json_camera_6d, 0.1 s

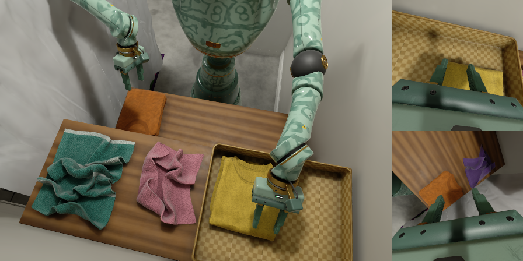R -225 -178 963, -1 70 72, -50 62 -61, 61. L 178 241 670, -16 91 38, -97 -23 12, 43. Base. Camera 1202, -3 -37 -93
{"right": {"position": [-0.225, -0.178, 0.963], "rotation": [0.867, 0.365, -0.341, -0.499, 0.620, -0.606], "gripper": 0.061}, "left": {"position": [0.178, 0.241, 0.670], "rotation": [-0.196, 0.352, -0.915, -0.967, -0.226, 0.120], "gripper": 0.043}, "base": [0.000, 0.000, 0.000]}

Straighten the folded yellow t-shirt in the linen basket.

{"right": {"position": [-0.225, -0.178, 0.963], "rotation": [0.866, 0.365, -0.341, -0.499, 0.620, -0.606], "gripper": 0.061}, "left": {"position": [0.178, 0.246, 0.679], "rotation": [-0.196, 0.353, -0.915, -0.967, -0.226, 0.120], "gripper": 0.036}, "base": [0.000, 0.000, 0.000]}
